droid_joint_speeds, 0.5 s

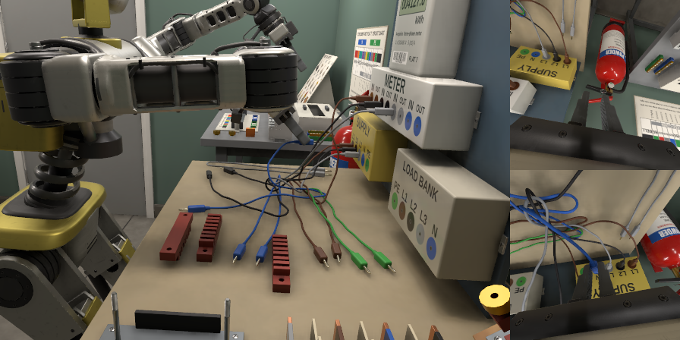R joints 94 2 -90 102 52 -93 94, 459 83 126, 68 5 -73, -7 100 0, 12. L joints 137 72 -111 112 89 -75 35, 483 326 266, 64 -5 -77, 8 100 0, 21. Torso joints 355. Base. Camera 306 -764 334, 5 95 -32, 100 -4 4

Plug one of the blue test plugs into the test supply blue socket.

[-0.07, -0.18, -0.11, -0.77, -0.06, 0.28, -0.20, 1.00, 0.01, -0.01, 0.01, -0.02, 0.02, -0.02, -0.01, 0.81, -0.008, 0.000, 0.000, 0.000]
